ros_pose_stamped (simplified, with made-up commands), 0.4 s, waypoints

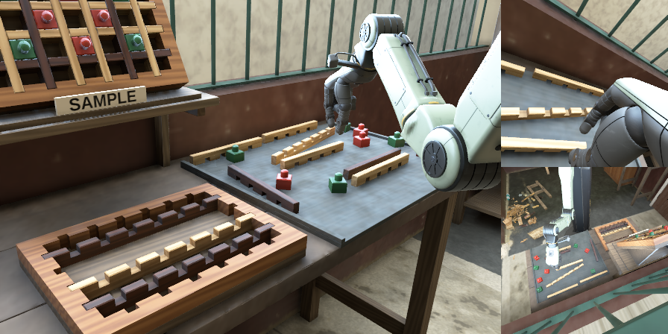R 677 63 91, 2 0 -100, 99 10 2, 14, tips 20 33 149, 21 80 150, 8 52 89, -13 48 79. Base. Camera -332 433 393, 92 -14 -37, -15 -99 3
pose: {position: {x: 0.6765, y: 0.0634, z: 0.0908}, orientation: {x: 0.670, y: 0.742, z: 0.005, w: 0.006}}
gripper: {position: 0.0144}
thumb: {thumb_x: 0.0198, thumb_y: 0.0328, thumb_z: 0.1492}
index: {index_x: 0.0208, index_y: 0.0799, index_z: 0.1501}
middle: {middle_x: 0.0075, middle_y: 0.0525, middle_z: 0.0894}
ring: {ring_x: -0.0133, ring_y: 0.0483, ring_z: 0.0794}
base: {forward: 0.0000, left: 0.0000, turn_left: 0.000}

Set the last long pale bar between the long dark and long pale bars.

pose: {position: {x: 0.7185, y: 0.1043, z: 0.0800}, orientation: {x: 0.479, y: 0.878, z: 0.002, w: 0.000}}
thumb: {thumb_x: 0.0199, thumb_y: 0.0327, thumb_z: 0.1491}
index: {index_x: 0.0207, index_y: 0.0800, index_z: 0.1500}
middle: {middle_x: 0.0074, middle_y: 0.0525, middle_z: 0.0896}
ring: {ring_x: -0.0133, ring_y: 0.0486, ring_z: 0.0793}
